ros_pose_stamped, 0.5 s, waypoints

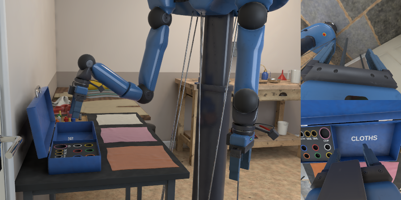R 454 -399 152, 20 -14 -97, -57 -82 0, 69. L 430 320 72, 0 0 -100, 100 0 0, 94. Base. Camera 1352 588 455, -82 -54 -18, -56 83 3
right_pose: {position: {x: 0.4538, y: -0.3992, z: 0.1518}, orientation: {x: 0.946, y: -0.299, z: 0.120, w: 0.037}}
right_gripper: {position: 0.0690}
left_pose: {position: {x: 0.4300, y: 0.3200, z: 0.0718}, orientation: {x: 0.706, y: 0.708, z: -0.001, w: 0.000}}
left_gripper: {position: 0.0940}
base: {forward: 0.0000, left: 0.0000, turn_left: 0.000}

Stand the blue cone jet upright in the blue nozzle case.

right_pose: {position: {x: 0.3731, y: -0.4943, z: 0.1513}, orientation: {x: 0.939, y: -0.320, z: 0.117, w: 0.039}}
right_gripper: {position: 0.0580}
left_pose: {position: {x: 0.4299, y: 0.3199, z: 0.0720}, orientation: {x: 0.706, y: 0.708, z: 0.000, w: 0.000}}
base: {forward: 0.0002, left: 0.0000, turn_left: 0.000}
